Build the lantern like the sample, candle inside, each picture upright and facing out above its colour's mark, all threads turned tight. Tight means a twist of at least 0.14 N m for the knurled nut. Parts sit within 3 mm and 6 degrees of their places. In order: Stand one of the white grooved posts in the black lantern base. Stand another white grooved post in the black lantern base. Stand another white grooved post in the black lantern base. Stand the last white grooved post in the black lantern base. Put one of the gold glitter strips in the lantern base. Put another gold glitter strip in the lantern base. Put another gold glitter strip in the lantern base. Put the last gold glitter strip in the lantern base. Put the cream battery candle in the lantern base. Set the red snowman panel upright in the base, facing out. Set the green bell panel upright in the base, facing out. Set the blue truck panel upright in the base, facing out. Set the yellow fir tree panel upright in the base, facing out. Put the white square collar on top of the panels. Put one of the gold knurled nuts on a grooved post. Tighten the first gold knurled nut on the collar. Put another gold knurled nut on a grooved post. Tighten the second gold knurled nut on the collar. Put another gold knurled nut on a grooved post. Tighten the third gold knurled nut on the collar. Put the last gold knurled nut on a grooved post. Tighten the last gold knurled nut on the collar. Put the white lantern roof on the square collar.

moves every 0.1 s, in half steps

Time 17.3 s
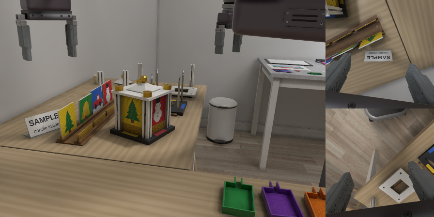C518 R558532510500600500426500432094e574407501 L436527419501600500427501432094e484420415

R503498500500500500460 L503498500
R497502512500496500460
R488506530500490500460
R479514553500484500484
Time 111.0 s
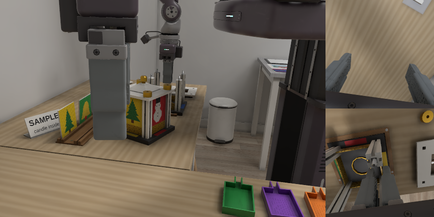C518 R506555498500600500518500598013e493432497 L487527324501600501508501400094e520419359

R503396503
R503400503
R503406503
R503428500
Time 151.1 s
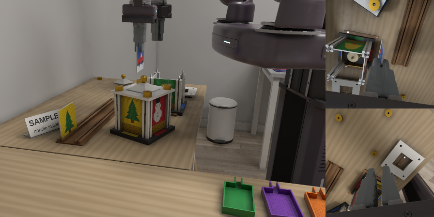C518 R495526537500600500583500556013e532413517 L485528474500600500402500519002e523421443

L603484523
L603496523
L599508521
L592514519
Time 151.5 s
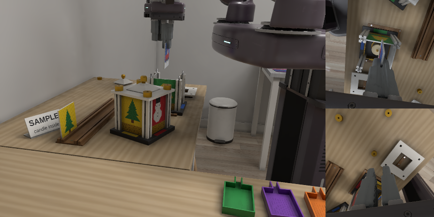C518 R495526537500600500583500556013e532413517 L503526479500600500402500519002e535416445

L568514515
L546512509
L524508504
hold
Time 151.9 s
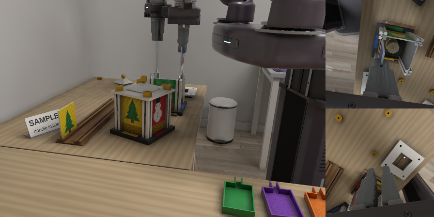C518 R495526537500600500583500556013e532413517 L516529482500600500402500519002e539416447

hold
hold
L499510498509500498500
L496520498516500497500
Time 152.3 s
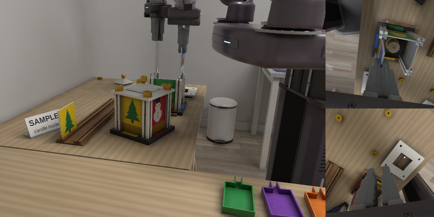C518 R495526537500600500583500556013e532413517 L516530482501600502402501519002e538416447

L496518495514498499500
L499512496
L500508497
L502506499500502500500
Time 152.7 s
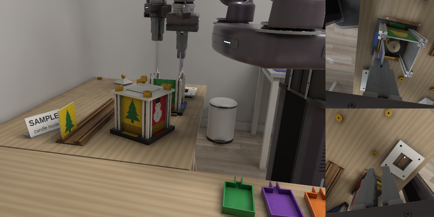C518 R495526536500600500583500556013e532413517 L515534481502600508402500518002e536417447

L502504499500500500500
L503504497
L502504496
L502502496497500500500
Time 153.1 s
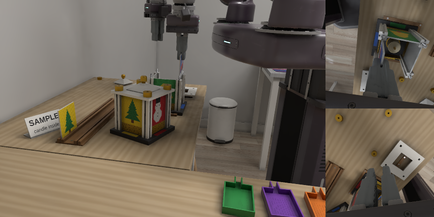C518 R495526537500600500583500556013e532413517 L515535481502600508402500518002e536418448

L502502499493500501500
L503502503491500502500
L503502503493500503500
L503500503494502502500
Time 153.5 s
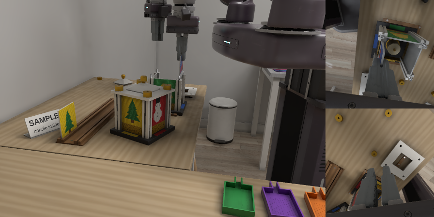C518 R495526537500600500583500556013e532413517 L515536482501600503402500518002e536419450

L503502500496502501500
L501502502496500501500
hold
hold
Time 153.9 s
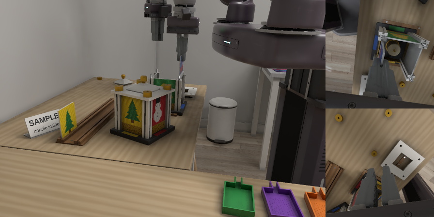C518 R495526537500600500583500556013e532413517 L515536483500600499402500519002e536420452

hold
L503518497
L503538497
L502556499
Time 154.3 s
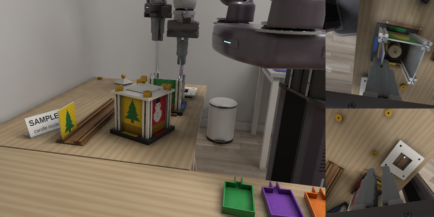C518 R495526536500600500583500556013e532413517 L516539482500600499402500519002e535422454

R502498499 L502564499
L502558499
L502542496
L500526497
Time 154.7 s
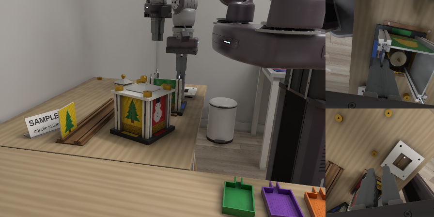C518 R495526537500600500583500556013e532413517 L516552483500600499402500519002e531430460

L502516499
L502506499
hold
hold
